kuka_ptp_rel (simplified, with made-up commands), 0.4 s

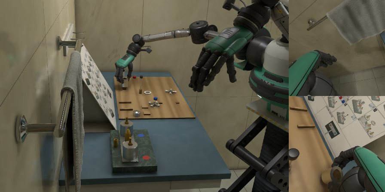R joints 67 92 -79 52 140 -58 -73, 391 -702 61, -1 0 -100, 96 29 -1, 29, tips 15 24 124, 25 69 125, 7 68 125, -10 42 57, -22 41 52. L joints 99 40 -45 93 62 -108 37, 561 205 402, 0 0 -100, -100 0 0, 96, tips 15 12 123, 21 -106 124, 4 -106 125, -13 -107 122, -28 -104 102. Torso joints 212. Base. Camera 1053 780 669, -43 -81 -39, -89 45 5

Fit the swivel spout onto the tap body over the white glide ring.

R: PTP_REL {A1 2.30, A2 1.97, A3 4.74, A4 1.83, A5 -6.20, A6 -4.17, A7 4.81}
R: GRIP(14.3)
R: SET_thumb({thumb_x 1.1, thumb_y 0.6, thumb_z -0.1})
R: SET_ring({ring_x 0.3, ring_y 1.7, ring_z -0.7})
R: SET_little({little_x -0.4, little_y 1.3, little_z -1.2})
L: PTP_REL {A1 0.04, A2 -0.07, A3 -0.03, A4 -0.01, A5 -0.03, A6 -0.03, A7 0.04}
